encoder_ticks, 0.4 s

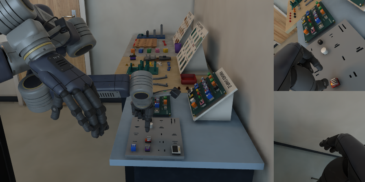R joints -46 100 52 127 -88 -97 -62, 369 -293 1098, 0 0 -100, 94 -34 0, 96, tips 15 -12 123, 21 106 124, 4 106 125, -13 107 122, -28 104 102. L joints -67 70 81 71 -108 -93 91, 475 95 872, 0 5 -100, 8 -100 -5, 10, tips 15 -29 125, 15 -64 126, 6 -43 75, -10 -40 66, -22 -39 60. Torso joints 542. Base. Camera 546 -759 1355, -11 92 -38, 99 11 -3
1526,3186,2643,3488,1050,947,1347,96,15,-12,123,21,106,124,4,106,125,-13,107,122,-28,104,102,1280,2844,2966,2860,820,987,3085,10,15,-29,125,15,-64,126,6,-43,75,-10,-40,66,-22,-39,60,542,0,0,2048

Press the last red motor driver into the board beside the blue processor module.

1526,3186,2643,3488,1050,946,1347,96,15,-12,123,21,106,124,4,106,125,-13,107,122,-28,104,102,1268,2831,2971,2846,839,1001,3088,10,15,-29,125,15,-65,126,6,-43,74,-10,-40,66,-21,-39,59,541,0,0,2048
